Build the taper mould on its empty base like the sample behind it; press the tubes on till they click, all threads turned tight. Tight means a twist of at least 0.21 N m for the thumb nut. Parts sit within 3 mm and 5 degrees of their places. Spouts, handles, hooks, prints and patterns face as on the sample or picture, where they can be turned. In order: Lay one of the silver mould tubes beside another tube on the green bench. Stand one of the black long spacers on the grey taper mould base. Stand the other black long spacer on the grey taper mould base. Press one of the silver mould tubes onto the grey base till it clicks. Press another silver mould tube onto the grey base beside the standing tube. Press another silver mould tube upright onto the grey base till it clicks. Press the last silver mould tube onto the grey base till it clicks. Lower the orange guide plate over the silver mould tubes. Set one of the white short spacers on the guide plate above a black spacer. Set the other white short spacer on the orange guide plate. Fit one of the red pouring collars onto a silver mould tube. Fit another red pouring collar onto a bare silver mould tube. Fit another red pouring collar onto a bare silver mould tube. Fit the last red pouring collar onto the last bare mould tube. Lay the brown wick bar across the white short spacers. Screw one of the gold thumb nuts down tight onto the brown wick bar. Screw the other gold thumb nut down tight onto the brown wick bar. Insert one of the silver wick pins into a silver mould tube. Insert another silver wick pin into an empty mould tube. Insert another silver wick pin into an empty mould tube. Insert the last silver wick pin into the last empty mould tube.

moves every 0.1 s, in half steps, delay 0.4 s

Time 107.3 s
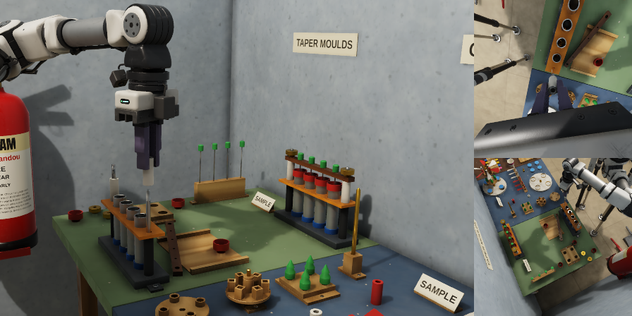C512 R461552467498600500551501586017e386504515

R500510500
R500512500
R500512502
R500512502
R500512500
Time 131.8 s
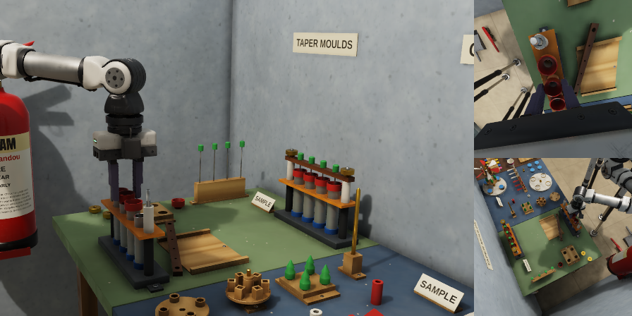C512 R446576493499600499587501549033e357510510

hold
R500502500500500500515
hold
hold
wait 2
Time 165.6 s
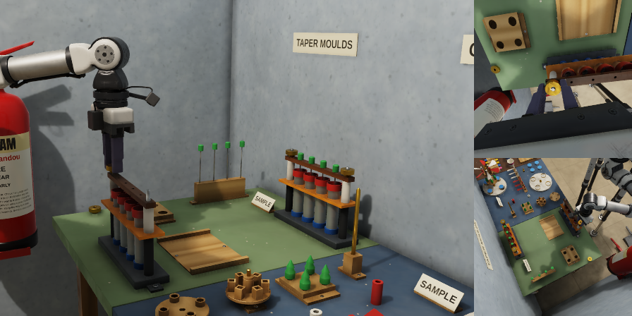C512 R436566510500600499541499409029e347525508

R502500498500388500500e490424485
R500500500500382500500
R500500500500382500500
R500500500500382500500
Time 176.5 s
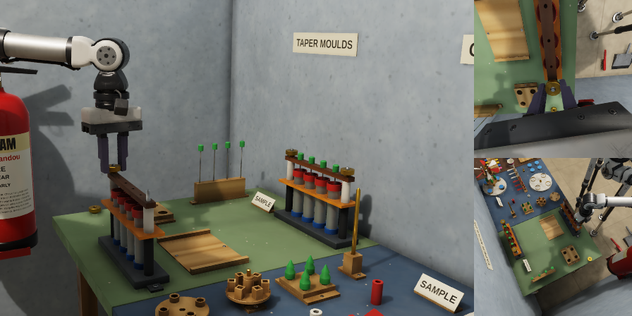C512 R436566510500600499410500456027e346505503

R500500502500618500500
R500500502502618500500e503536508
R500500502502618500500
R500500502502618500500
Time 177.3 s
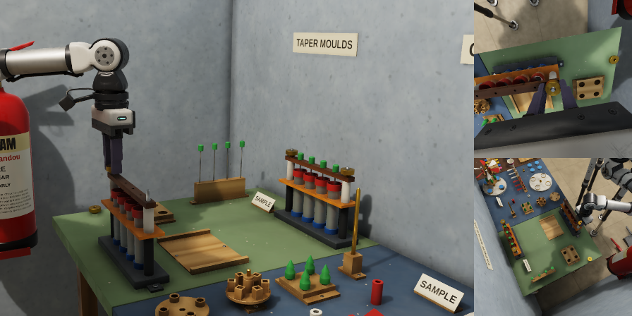C512 R436566510500600499464501593027e346520506

R500500502502618500500e502496500
R500500500502618500500e496488498
R500500500502618500500
R500500500502618500500e502512502
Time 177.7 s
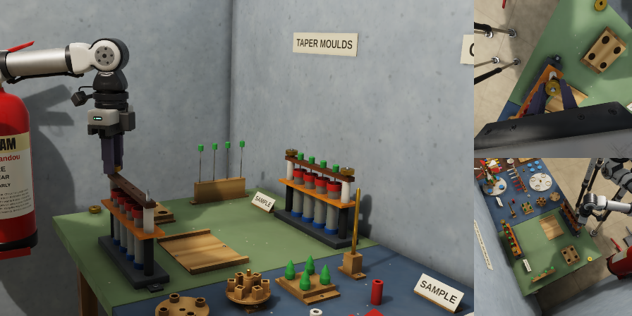C512 R436566510500600499544501590027e347521507

R500500500502618500500e498490498
R500500500502618500500
R500500500502620500500
R500500500500620500500e498492498
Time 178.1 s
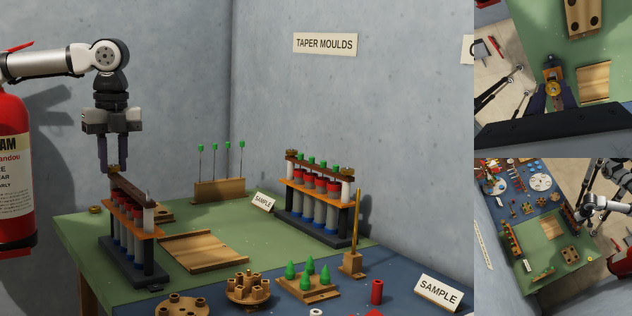C512 R436566511500600499596500529027e347521507

R500500500500618500500
R498500500502618500500
R498500500502612500511
R498500500502576500500
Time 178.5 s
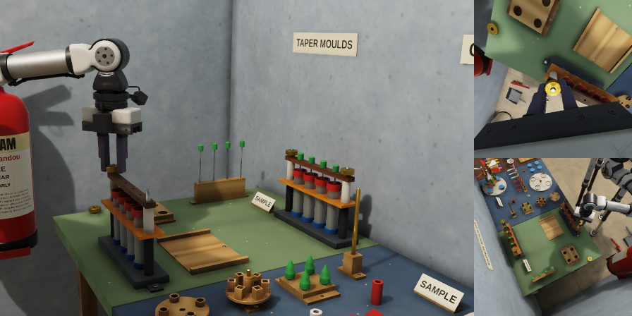C512 R436566511500600499586499448027e347521507

R498500500500528500500
R500500500500464500500
R502500502500414500500
R500500500500388500500e497460492
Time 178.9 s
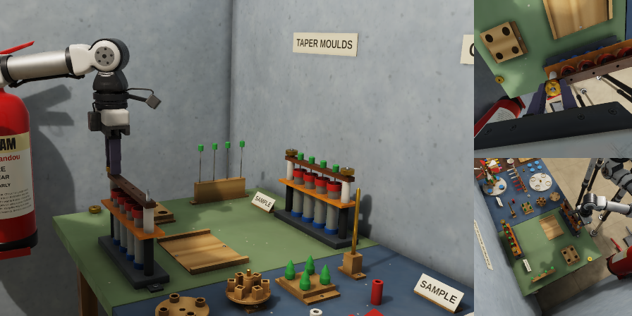C512 R436567510500600499530499405033e347523507

R500500500500382500500
R500500500500380500500
R500498500500380500500
R500500500500382498500
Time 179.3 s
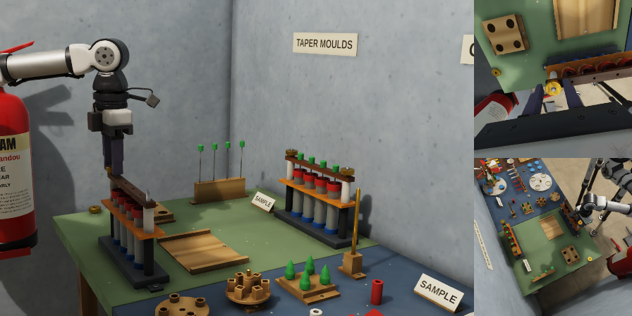C512 R436567511500600499569499428038e346519507

R500500500500382498500
R500500498498382498500
R500500500498382500500
R500500500500382500500
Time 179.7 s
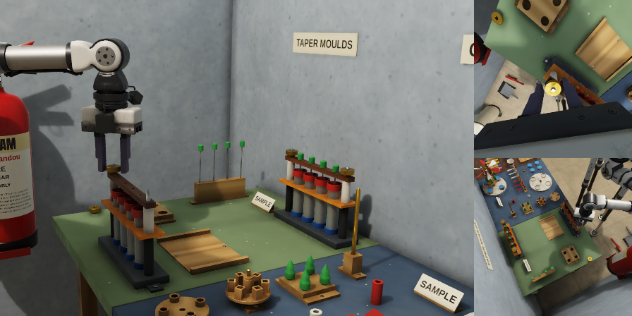C512 R436566511500600500600500503038e346512505

R502500500500380500500
R500500500500380498500e501482494
R500500500500382498500e498500500
R500500500500382498500e498496498
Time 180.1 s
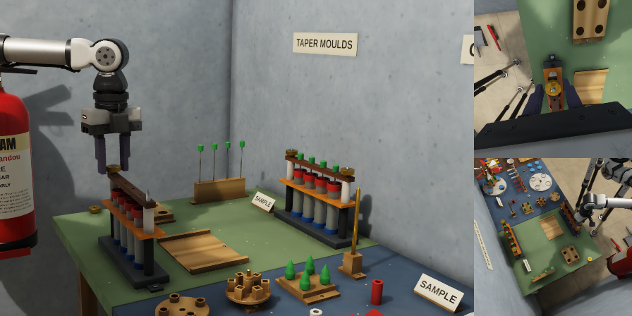C512 R436566511500600500565500576038e346504502

R500500500500382500500e500504502
R500498500500380500500
R500500500498380498500e498510502
R500500500500382498500e500502500
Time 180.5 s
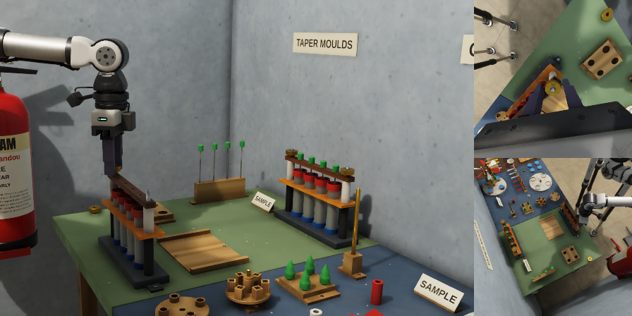C512 R436567511500600500488500599038e346501502

R500500500500382500500e500498500
R500500500500382500500e502498500
R500500500500380500500
R500500500500380500500e500506502
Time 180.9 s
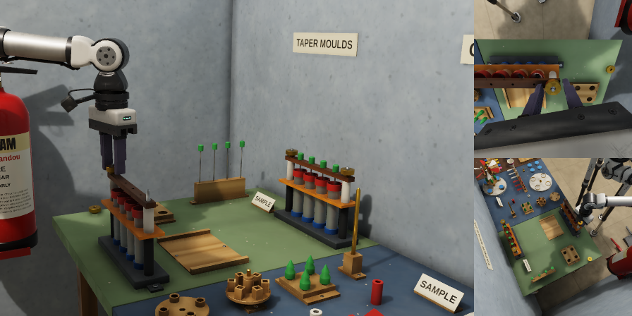C512 R436567511500600499418501558038e346502502

R500498500500388500480e500504502
R500500500498424498500
R500500500500464500500
R500502500500490500500
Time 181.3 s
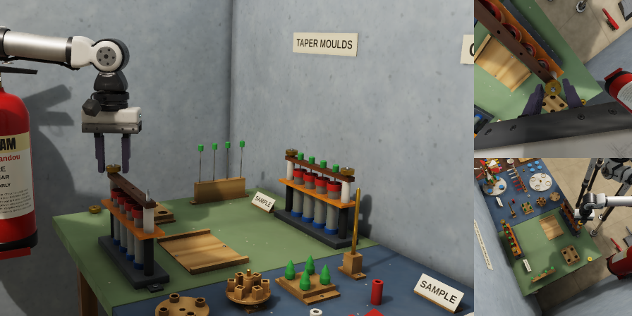C512 R436566511500600500402500478038e347501501

hold
R500500500500500500500
hold
hold
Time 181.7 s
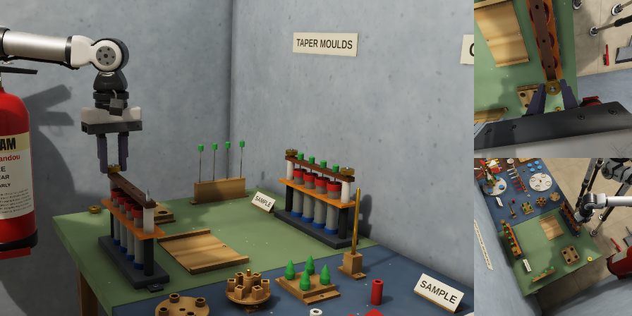C512 R436566511500600500416500446028e346501501

hold
R500500500500544500500
R500500500500588500500
R500500500500612500500
R500500500500614500500
R500502500500614500500
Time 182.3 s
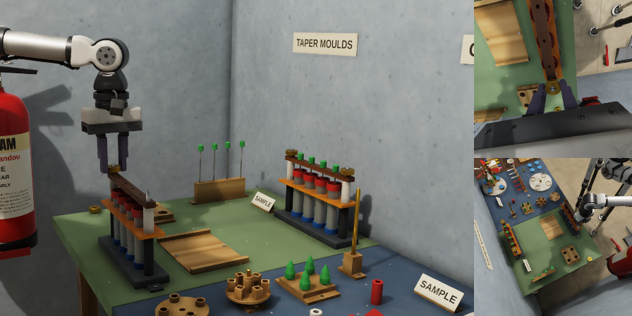C512 R436566511500600500411500454028e346501502

R500500500500614500500e501542512
R500500500502614500500
R500500500502614500500
R500500500500614500500
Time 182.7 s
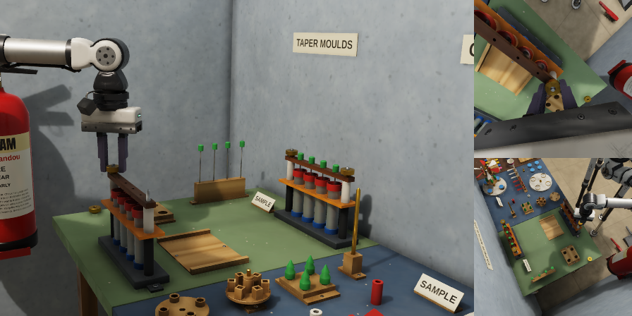C512 R436566511500600499405500531027e346509504

R500502502500614500500
R500502502502614500500
R500502502502614500500
R500502502502614500500e502502500
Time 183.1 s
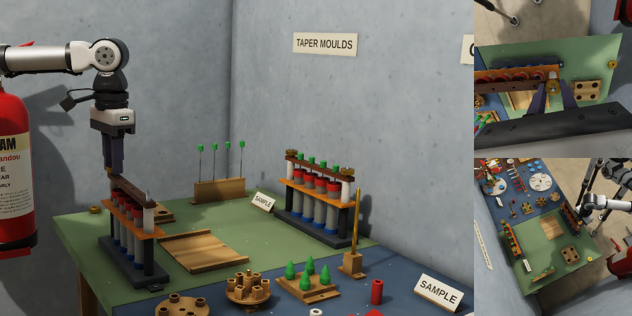C512 R436566510500600499456501590027e346516506

R500502502502614500500e500492498
R500502502502614500500
R500500502502610500500
R500500502502592500500e498492498
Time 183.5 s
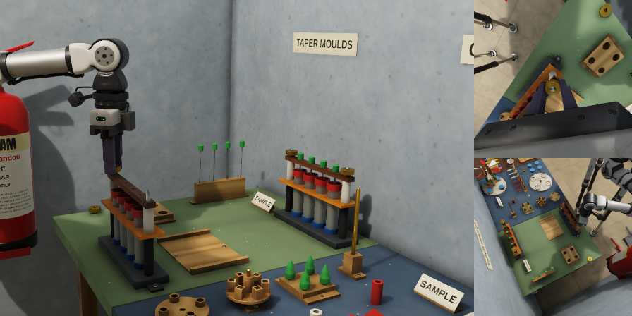C512 R436566510501600499533501594027e346520507

R500500502502572500500e497480496
R500500502502562500500
R500500502502560500500
R500500502502558500500
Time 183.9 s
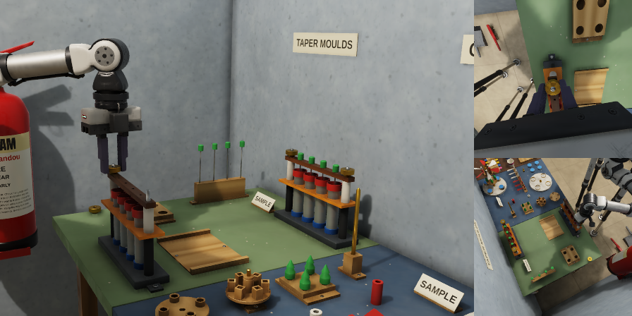C512 R436566510500600499588500547027e347521507

R500502502502558500500
R500500502502558500500
R500500502502558500500e498490498
R500500502502558500500e497472494
